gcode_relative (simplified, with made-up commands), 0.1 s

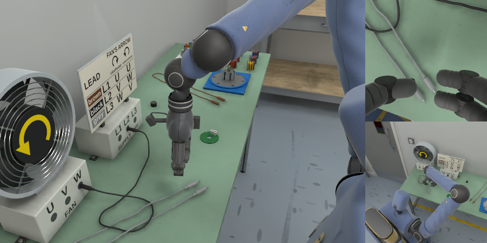R 517 49 931, -4 8 -100, 56 -83 -9, 22, tips 0 -23 158, 15 22 160, -15 22 160. Base. Camera 121 551 1517, 50 -65 -57, -80 -60 -1

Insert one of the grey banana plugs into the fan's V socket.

G91 G1 X-6.7 Y-6.1 Z-3.4 A-0.2 B0.3 C7.1 S22.3
